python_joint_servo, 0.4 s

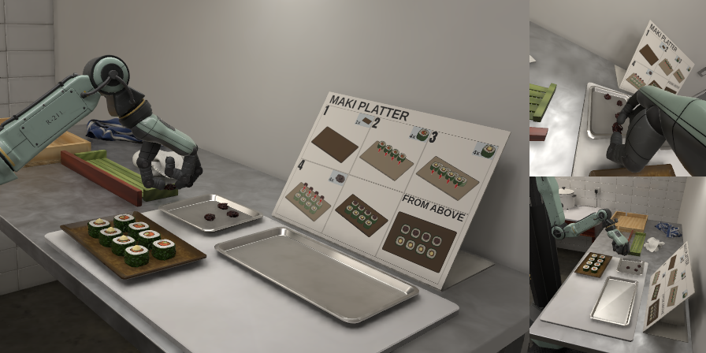R joints -19 3 120 -13 -89 19, 519 135 73, 1 0 -100, 100 -6 1, 8, tips 22 36 129, 24 74 131, 8 53 78, -14 50 69. Torso joints 683. Base. Camera 302 -1022 473, 32 90 -29, 95 -32 7
arm.servo_j([-0.340, 0.050, 2.090, -0.230, -1.552, 0.339])
arm.gripper.move(0.008)
arm.move_thumb(0.022, 0.036, 0.129)
arm.move_index(0.024, 0.074, 0.131)
arm.move_middle(0.008, 0.053, 0.078)
arm.move_ring(-0.014, 0.050, 0.069)
torso.move(0.683)
base.move(0.000, 0.000, 0.000)

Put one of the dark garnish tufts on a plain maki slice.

arm.servo_j([-0.370, -0.118, 2.275, -0.397, -1.662, 0.579])
arm.gripper.move(0.000)
arm.move_thumb(0.022, 0.039, 0.127)
arm.move_index(0.024, 0.071, 0.130)
